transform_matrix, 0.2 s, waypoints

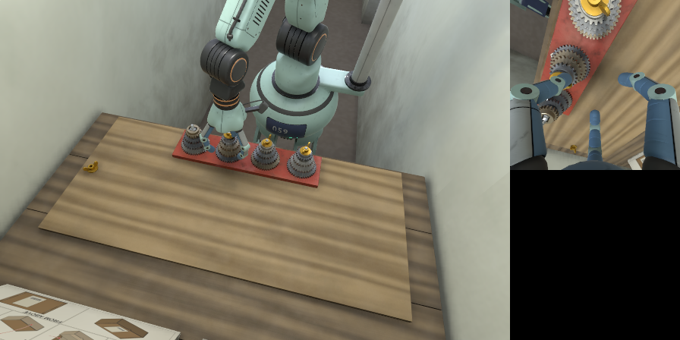R 310 -126 123, 0 -1 -100, 100 -1 0, 74, tips 0 -45 146, 39 23 147, -39 22 146. Base. Camera 810 50 730, -58 -12 -81, -24 97 3
matrix: 0.005 1.000 -0.001 0.310 1.000 -0.005 -0.007 -0.126 -0.007 -0.001 -1.000 0.123; gripper: 0.074; thumb: 0.000 -0.045 0.146; index: 0.039 0.023 0.147; middle: -0.039 0.022 0.146
base: 0.000 0.000 0.000

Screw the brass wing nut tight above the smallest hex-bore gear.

matrix: 0.001 1.000 0.002 0.321 1.000 -0.001 -0.006 -0.146 -0.006 0.002 -1.000 0.123; gripper: 0.075
